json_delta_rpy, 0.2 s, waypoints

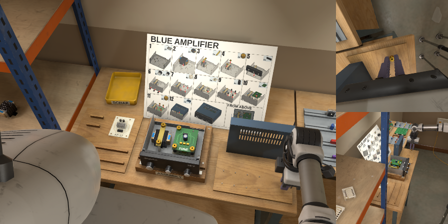R 602 -389 37, 0 0 -100, -100 0 0, 13. Base. Camera 75 -190 961, 61 17 -77, 21 -98 -4

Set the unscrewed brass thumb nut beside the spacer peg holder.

{"arm": {"position": {"x": -0.3, "y": 0.3, "z": -4.0}, "rotation": {"roll": -0.1, "pitch": -0.1, "yaw": 0.2}, "grip": 0.05}}
